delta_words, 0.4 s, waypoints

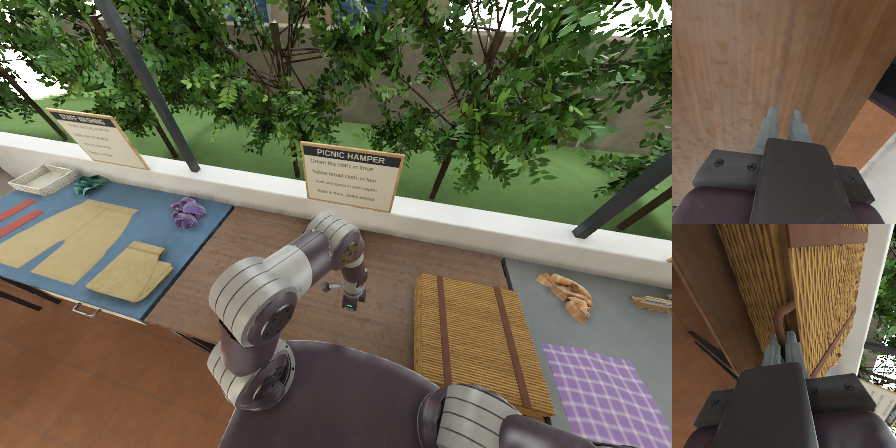R 448 858 41, 20 64 74, 15 -77 62, 10. L 53 809 329, 0 100 0, -24 0 -97, 20. Base. Head 15 48. Camera 958, 0 74 67, 100 0 0

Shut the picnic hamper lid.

R left 1 down 2 near 1 tipleft 1 open 18 L left 1 tipaway 0 close 1 B500500500
